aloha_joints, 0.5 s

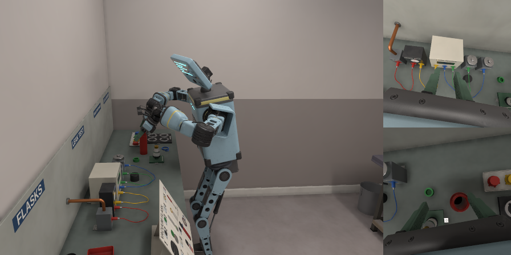R joints 97 66 -91 124 65 -72 57, 455 -295 1024, 42 3 -91, 8 -100 1, 88. L joints 113 71 -86 126 73 -73 48, 472 300 1174, 63 -10 -77, -17 -98 -1, 31. Torso joints 503. Base. Camera 415 1882 1776, -15 -93 -32, -99 15 2
[1.968, 1.240, -1.500, 2.204, 1.272, -1.268, 0.843, 0.29, 1.693, 1.156, -1.597, 2.162, 1.129, -1.263, 0.992, 0.80, 0.503, 0.000, 0.000, 0.000]

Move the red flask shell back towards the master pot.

[1.968, 1.240, -1.500, 2.204, 1.272, -1.269, 0.844, 0.29, 1.658, 1.214, -1.601, 2.124, 1.123, -1.202, 0.911, 0.80, 0.503, 0.000, 0.000, 0.000]
